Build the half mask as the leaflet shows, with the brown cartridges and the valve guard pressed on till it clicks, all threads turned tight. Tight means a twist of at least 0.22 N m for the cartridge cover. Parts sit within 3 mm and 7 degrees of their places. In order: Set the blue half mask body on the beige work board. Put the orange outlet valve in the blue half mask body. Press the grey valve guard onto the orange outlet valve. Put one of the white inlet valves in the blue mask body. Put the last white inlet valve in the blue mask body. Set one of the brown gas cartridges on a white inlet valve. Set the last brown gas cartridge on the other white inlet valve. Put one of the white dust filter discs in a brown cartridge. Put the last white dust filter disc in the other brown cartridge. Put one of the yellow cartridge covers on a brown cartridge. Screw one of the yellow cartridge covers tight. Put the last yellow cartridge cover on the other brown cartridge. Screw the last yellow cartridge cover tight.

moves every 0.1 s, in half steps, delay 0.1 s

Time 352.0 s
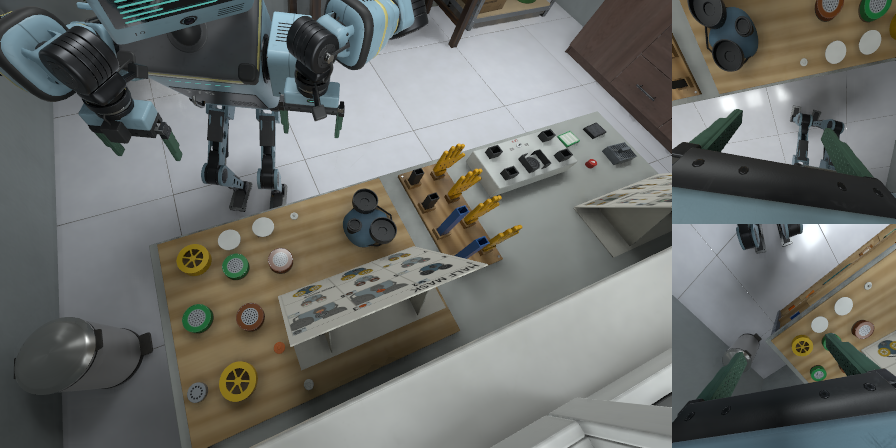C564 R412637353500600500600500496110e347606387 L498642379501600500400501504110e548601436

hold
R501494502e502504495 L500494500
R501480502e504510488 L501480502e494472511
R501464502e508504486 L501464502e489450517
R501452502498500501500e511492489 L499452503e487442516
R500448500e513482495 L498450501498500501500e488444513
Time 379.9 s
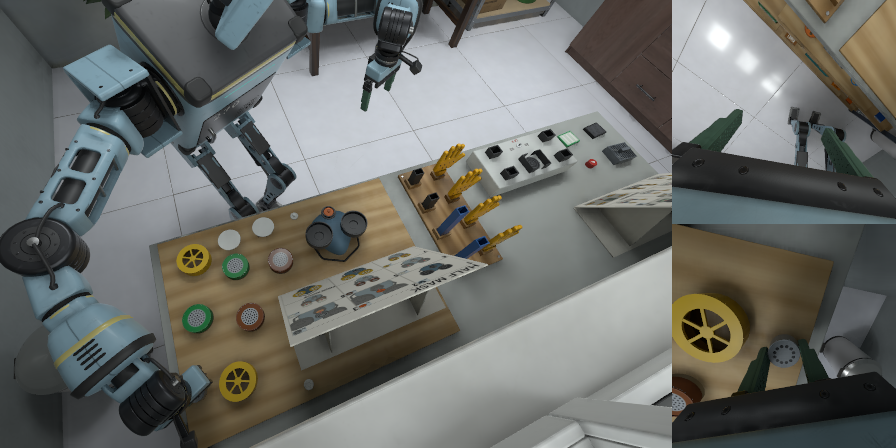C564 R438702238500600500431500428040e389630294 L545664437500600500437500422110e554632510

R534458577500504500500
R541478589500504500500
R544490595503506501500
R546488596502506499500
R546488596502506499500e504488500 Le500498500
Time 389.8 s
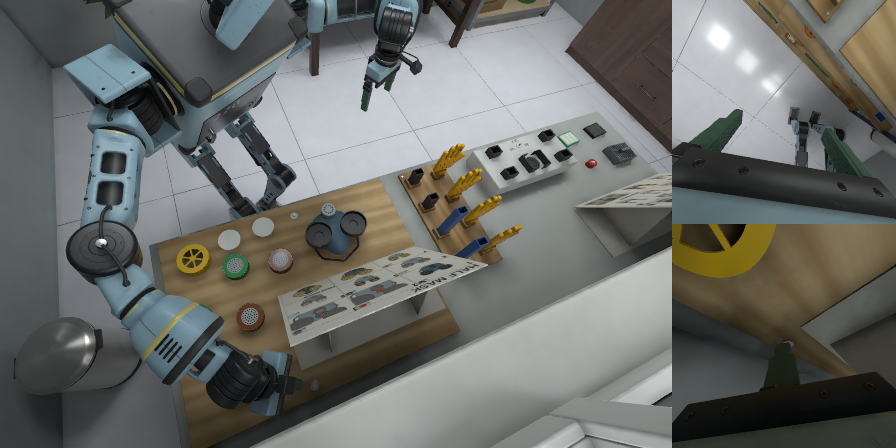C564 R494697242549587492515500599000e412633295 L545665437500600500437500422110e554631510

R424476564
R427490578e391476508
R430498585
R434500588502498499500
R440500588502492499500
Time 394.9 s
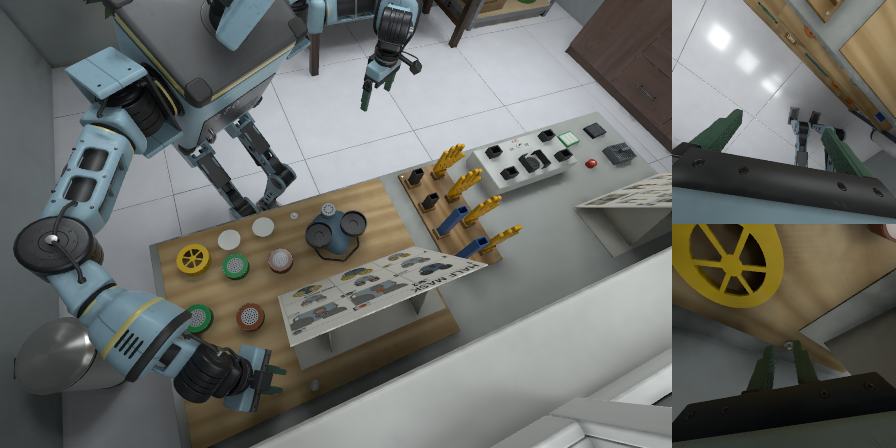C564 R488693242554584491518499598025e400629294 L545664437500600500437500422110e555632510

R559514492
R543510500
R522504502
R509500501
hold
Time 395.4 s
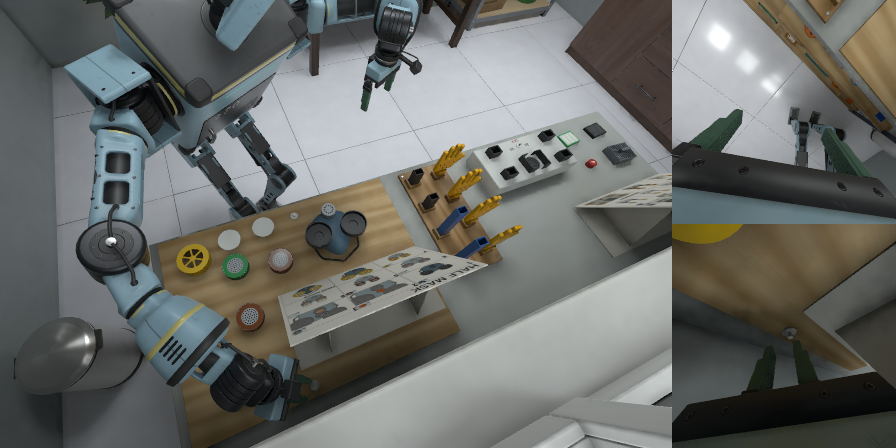C564 R501696239554584490519500598025e416633295 L545664437500600500437500422110e555632510

hold
R512510504
R522518506
R529526508
R528528506
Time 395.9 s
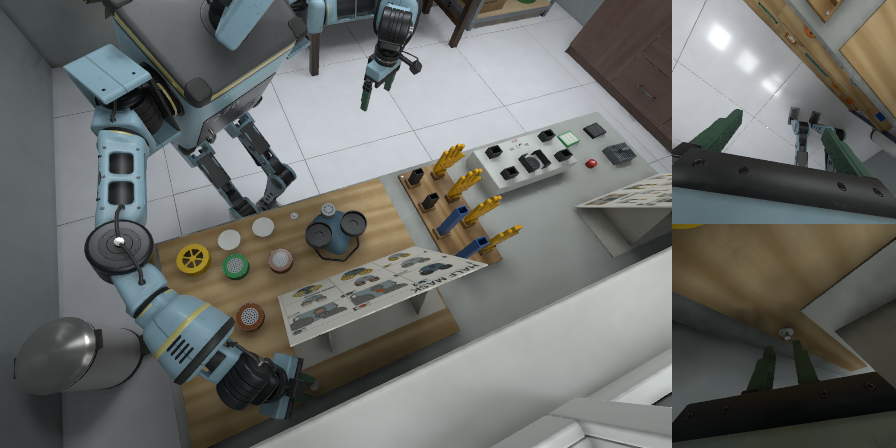C564 R503698240554584490519500598025e419635296 L545664437500600500437500422110e554632510

R517528504
R504520500
R500512500
R500504500500500500475
hold
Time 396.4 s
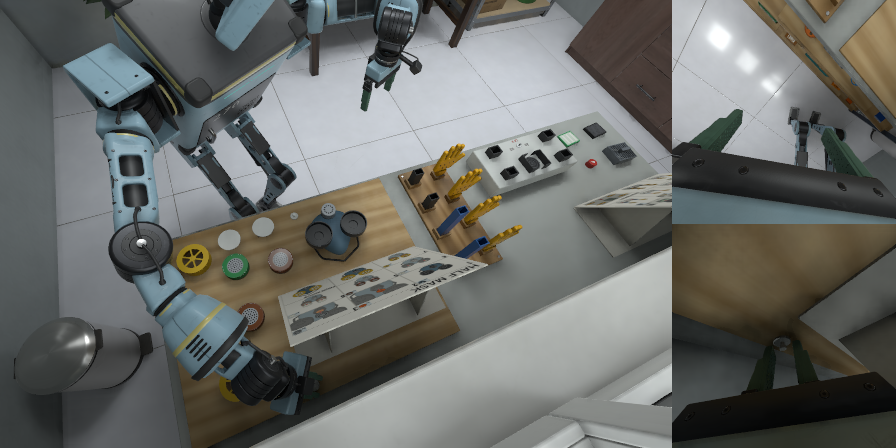C564 R507705240554584489519500598025e424639298 L545664437500600500437500422110e555632510

hold
R500500500
R498498501
R491488499
R477474496
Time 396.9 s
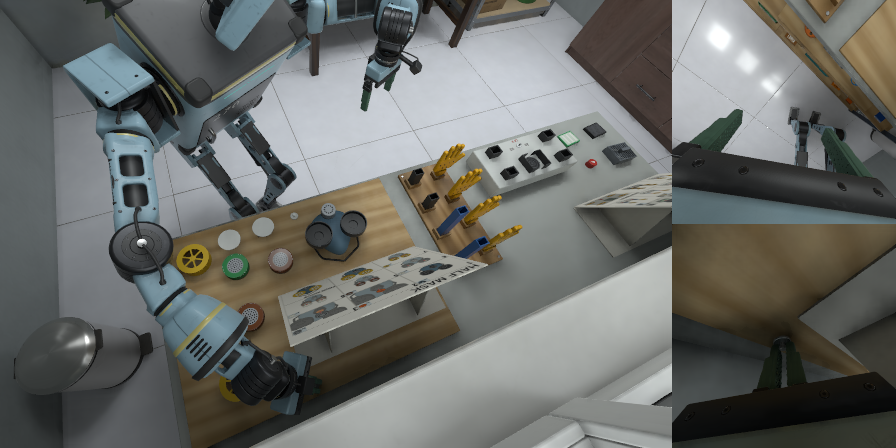C564 R507704241554584490519500598008e423639298 L545664437500600500437500422110e555632510

R450464494
R425460495
R412462511
R412466534503498501500
R423476560503494501500e393466501
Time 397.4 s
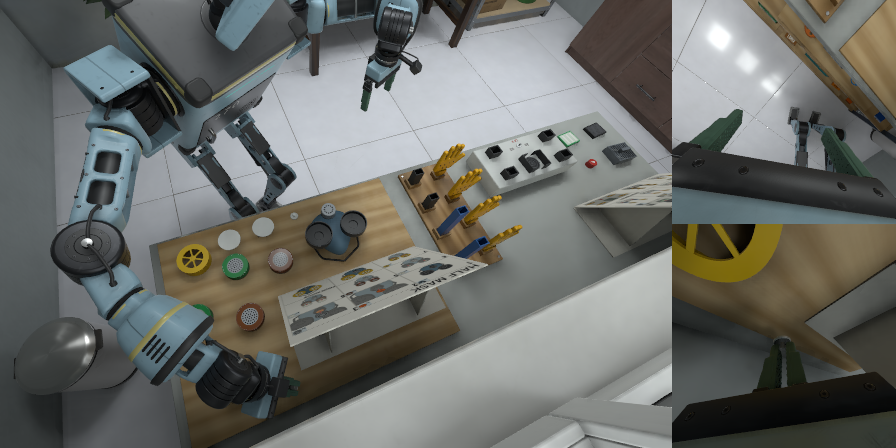C564 R492695241554584489520501598008e404631294 L545664437500600500437500422110e554632510

R437484581500492500500
R443490591500494500500
R446490592503494501500
R450492597503490501500
R459488598502484499500
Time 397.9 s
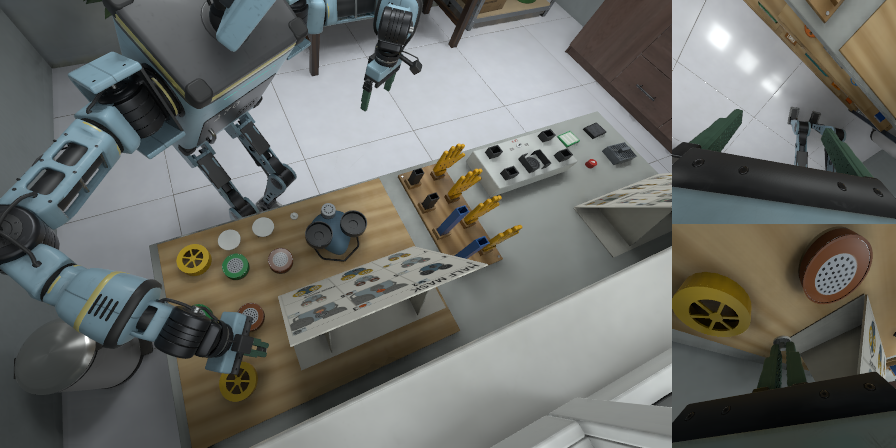C564 R474691262554584492515500599008e376625297 L545664437500600500437500422110e555632510

R476486602500474500500
R495482607501464502500e478500509
R520480606501454502500e510486498
R540478602502444499500
R556478594502438499500
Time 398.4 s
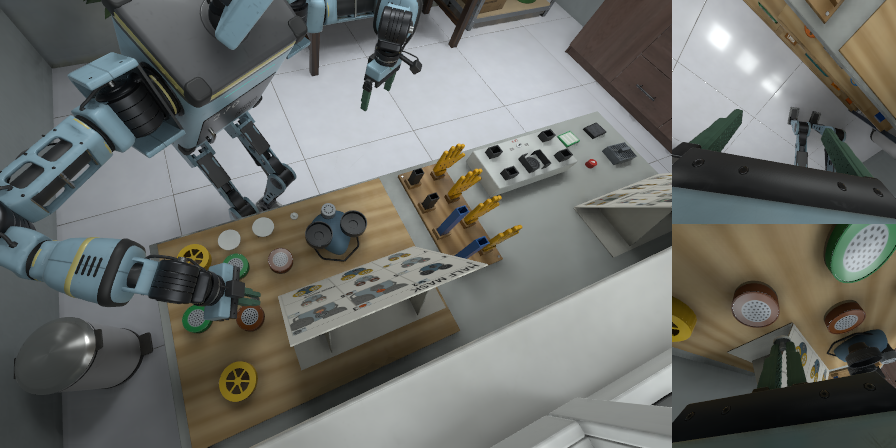C564 R470686290554584506487501599008e366626301 L545664437500600500437500422110e554632510

R566476586501436502500
R568476581501436502500
R567476579500438500500e604476485
R567478579499438498500e609478492
R569482576499438498500e618490499
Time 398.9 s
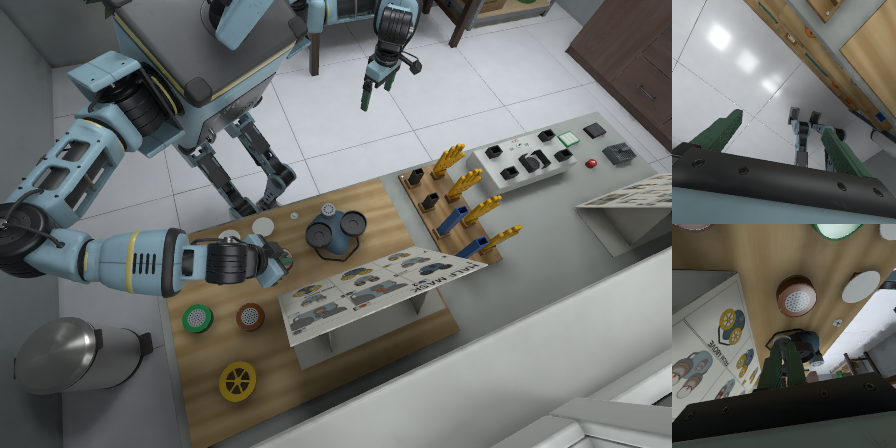C564 R487680314540584536433500575008e390620295 L545665437500600500437500422110e555632510

R566500575502446499500e616500506
R561518568502456499500
R545522549500470500500
R530520531500484500500
R513510512
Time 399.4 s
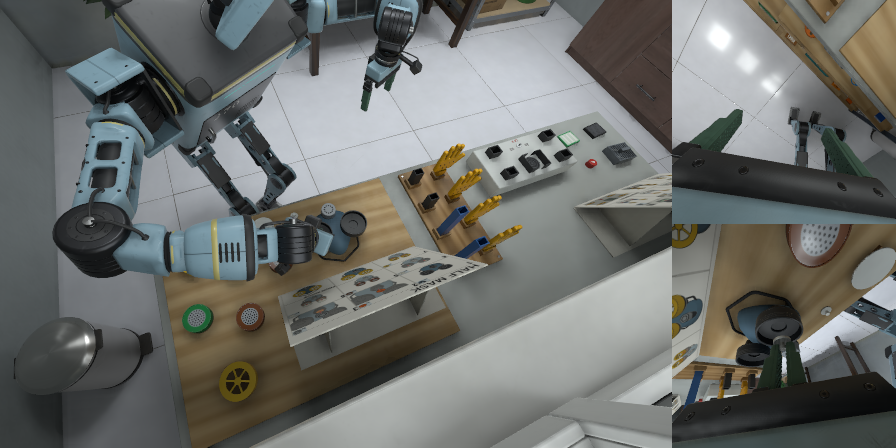C564 R504681332520584551407500537008e418621297 L545665437500600500437500422110e554632510

hold
hold
R500500500
R500502500
R501510502
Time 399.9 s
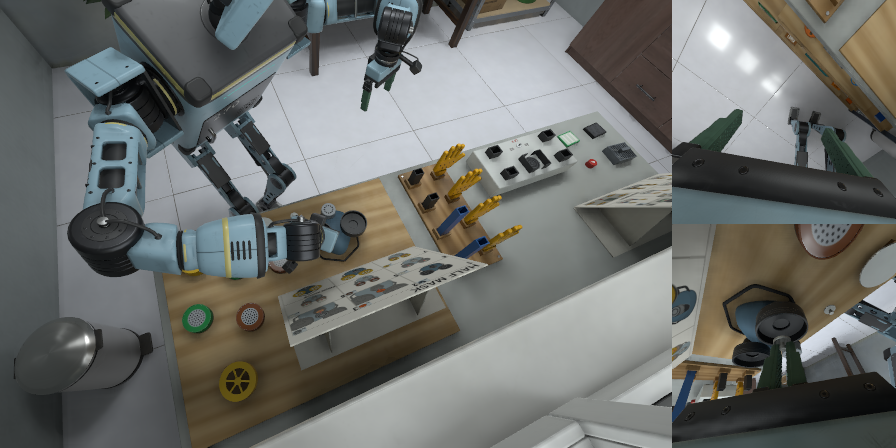C564 R506682334519584551406500535008e421621297 L545664437500600500437500422110e554632510

R499520503
R499530503
R497534503
R498526501
R500516500
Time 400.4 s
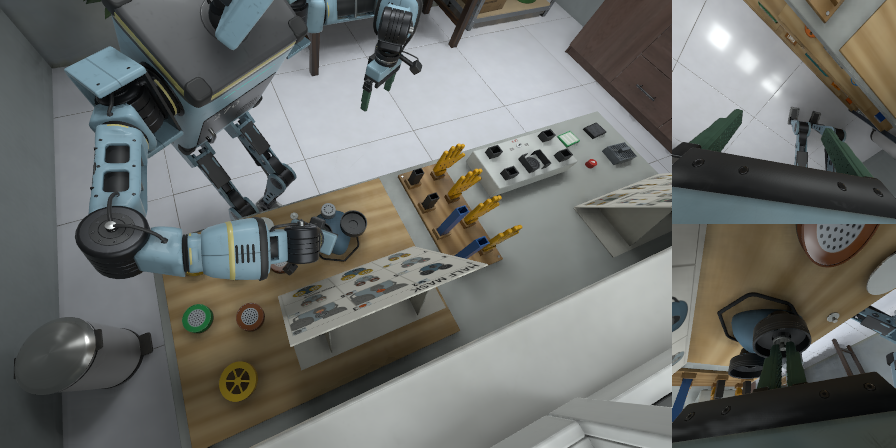C564 R506689335519584551406500535008e421624297 L545664437500600500437500422110e554632510

R500510500
hold
hold
R500500500500498500512
hold
R500500500500500500500
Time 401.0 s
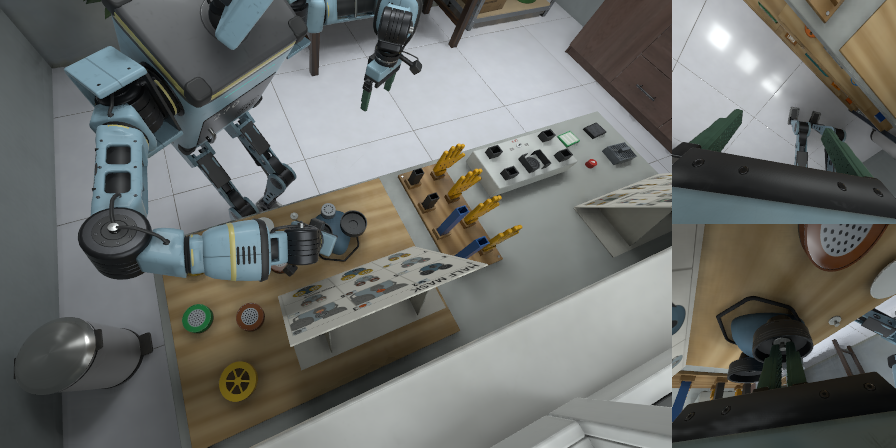C564 R506690334519584551406500534012e421625297 L545664437500600500437500422110e554632510

hold
R500498500
R500486500
R499468503498496501500
R488458518490480502500
R476460533483464505500
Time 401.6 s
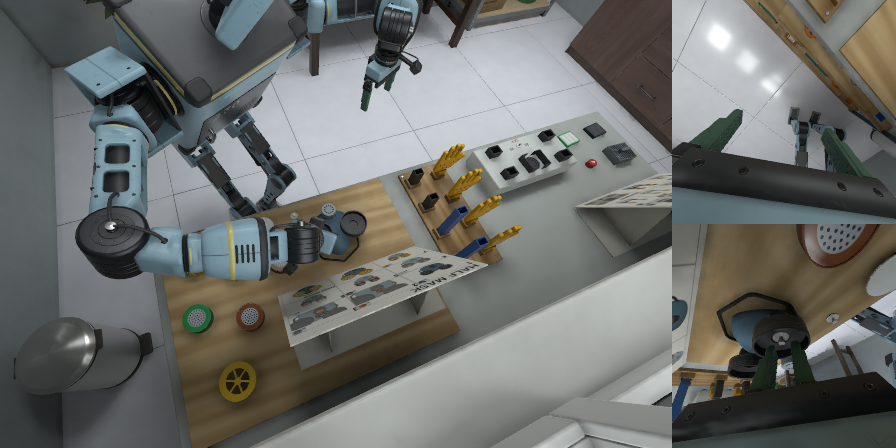C564 R505687335518584551406500533020e421624297 L545664437500600500437500422110e554632510

R471480541476452505500
R469502542473446502505
R466516539472444500500e535472518
R464522535473444498500e531472518
R465528531474446493500
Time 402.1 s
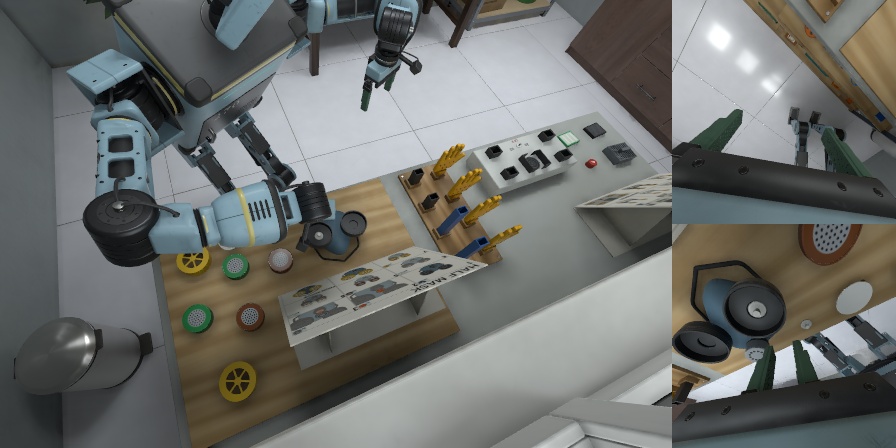C564 R498683345497594534401500490025e429615301 L545665437500600500437500422110e554632510

R467532526475446491500
R466536524476446488500
R468538523477446485500
R473532519482454486500
R480522514487466490500
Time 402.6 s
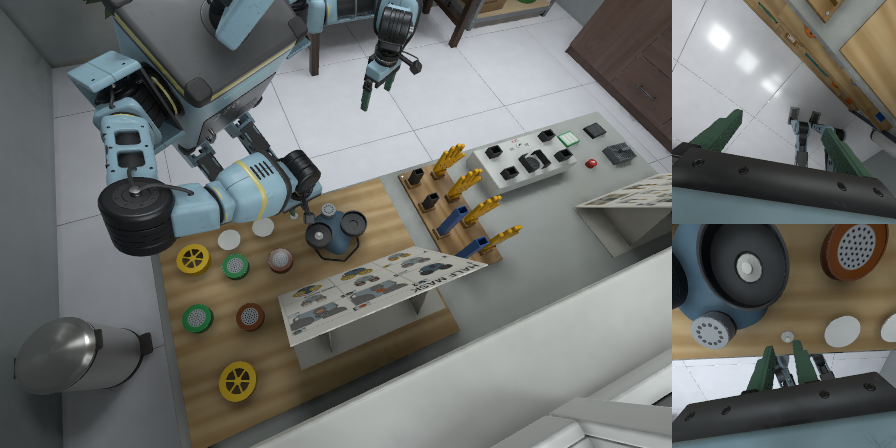C564 R489693352496600507419501441025e434612304 L545664437500600500437500422110e554632510

R490512508493480494500
hold
hold
hold
R498512501
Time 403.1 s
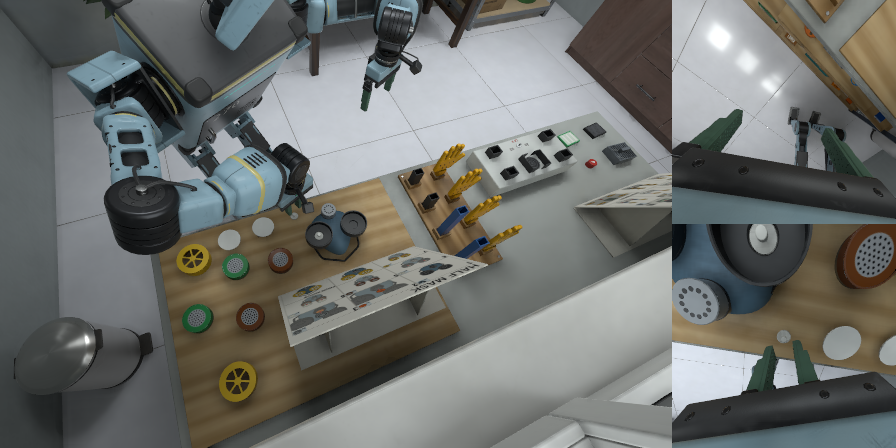C564 R486696354500600500430500428025e436612304 L545664437500600500437500422110e554632510

R498524501
R500532500
R502534499e512512504
R500530500e510510503
R500522500
